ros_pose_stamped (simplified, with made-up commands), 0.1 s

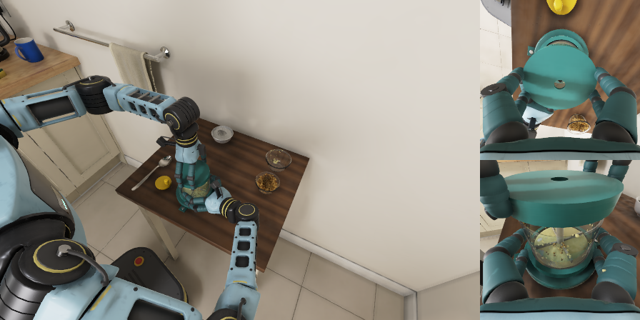R 427 -111 41, -1 95 -30, 100 1 0, 89, tips 18 -51 131, 19 54 132, -19 58 131, -19 -57 132. L 428 -93 119, -1 -1 -100, 86 51 -2, 94, tips 20 54 131, 19 -56 131, -19 -54 132, -19 54 132. Base. Camera 190 -484 679, 51 42 -75, 67 -74 3
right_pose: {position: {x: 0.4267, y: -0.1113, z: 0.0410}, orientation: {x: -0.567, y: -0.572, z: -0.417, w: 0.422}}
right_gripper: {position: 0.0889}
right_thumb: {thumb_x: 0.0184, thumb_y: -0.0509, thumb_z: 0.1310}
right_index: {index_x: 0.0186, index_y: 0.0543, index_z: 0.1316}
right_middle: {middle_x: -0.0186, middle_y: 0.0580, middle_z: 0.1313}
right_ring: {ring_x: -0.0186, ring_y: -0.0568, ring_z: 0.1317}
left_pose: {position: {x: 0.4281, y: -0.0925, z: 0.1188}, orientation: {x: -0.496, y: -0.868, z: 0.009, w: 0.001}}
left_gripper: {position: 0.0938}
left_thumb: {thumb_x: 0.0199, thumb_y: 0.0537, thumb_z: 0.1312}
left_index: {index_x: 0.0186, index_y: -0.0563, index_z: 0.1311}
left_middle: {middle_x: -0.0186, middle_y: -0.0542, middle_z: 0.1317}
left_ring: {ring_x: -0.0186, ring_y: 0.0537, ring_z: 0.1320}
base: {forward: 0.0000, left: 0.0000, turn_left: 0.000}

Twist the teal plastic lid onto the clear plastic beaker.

right_pose: {position: {x: 0.4269, y: -0.1106, z: 0.0411}, orientation: {x: -0.566, y: -0.570, z: -0.419, w: 0.423}}
right_gripper: {position: 0.0745}
right_thumb: {thumb_x: 0.0181, thumb_y: -0.0078, thumb_z: 0.1250}
right_index: {index_x: 0.0186, index_y: -0.0132, index_z: 0.1136}
right_middle: {middle_x: -0.0186, middle_y: -0.0100, middle_z: 0.1163}
right_ring: {ring_x: -0.0176, ring_y: 0.0092, ring_z: 0.1167}
left_pose: {position: {x: 0.4290, y: -0.0925, z: 0.1063}, orientation: {x: -0.496, y: -0.868, z: 0.010, w: 0.002}}
left_gripper: {position: 0.0788}
left_thumb: {thumb_x: 0.0178, thumb_y: 0.0096, thumb_z: 0.1262}
left_index: {index_x: 0.0256, index_y: 0.0117, index_z: 0.1151}
left_middle: {middle_x: -0.0116, middle_y: 0.0098, middle_z: 0.1167}
left_ring: {ring_x: -0.0116, ring_y: -0.0083, ring_z: 0.1170}
base: {forward: 0.0001, left: -0.0002, turn_left: 0.000}
